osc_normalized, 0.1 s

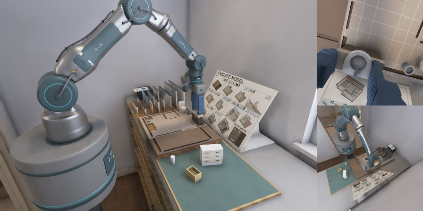R 598 247 113, 0 0 -100, -20 98 0, 49. Base. Camera 345 -673 562, 6 91 -41, 99 -9 -7

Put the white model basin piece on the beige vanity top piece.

[-0.001, 0.003, 0.043, 0.000, 0.000, 0.000, -0.09, 0.000, 0.000, 0.000]
